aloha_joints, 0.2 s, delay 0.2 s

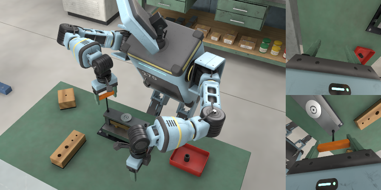R joints 144 29 -95 111 114 -89 9, 418 -89 234, -1 -1 -100, 95 -32 0, 83. L joints 126 34 -89 71 -85 98 -44, 615 256 184, 0 0 -100, -99 -17 0, 78. Torso joints 394. Base. Camera 1128 655 1212, -58 -43 -69, -60 80 0
[2.201, 0.600, -1.548, 1.236, -1.488, 1.710, -0.760, 0.71, 2.510, 0.503, -1.666, 1.937, 1.989, -1.560, 0.161, 0.76, 0.394, 0.000, 0.000, 0.000]

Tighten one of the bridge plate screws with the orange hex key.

[2.202, 0.600, -1.547, 1.236, -1.488, 1.711, -0.760, 0.71, 2.604, 0.487, -1.771, 1.941, 2.043, -1.479, 1.000, 0.67, 0.394, 0.000, 0.000, 0.000]
